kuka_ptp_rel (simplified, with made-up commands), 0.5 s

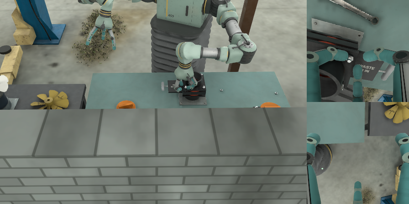R joints 86 65 -66 131 -145 129 -69, 430 -322 1074, 33 -9 -94, -9 -99 7, 142, tips 0 -82 147, 71 41 147, -71 41 147. L joints 81 38 -80 106 -135 118 7, 483 178 964, 0 0 -100, 94 -35 0, 28, tips 0 20 133, 21 -16 135, -17 -10 133. Torso joints 392. Base. Camera 1505 473 1979, -62 -28 -73, -41 91 -1

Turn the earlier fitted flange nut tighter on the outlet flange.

R: PTP_REL {A1 0.13, A2 0.08, A3 0.09, A4 0.45, A5 0.02, A6 0.23, A7 0.21}
L: PTP_REL {A1 -0.72, A2 4.27, A3 0.46, A4 7.20, A5 0.21, A6 0.25, A7 2.76}
L: GRIP(22.4)
L: SET_index({index_x 0.4, index_y -1.2, index_z 0.9})
L: SET_middle({middle_x 0.2, middle_y -0.1, middle_z 0.2})
SET_base({forward 0.1, left -0.1, turn_left -0.04})
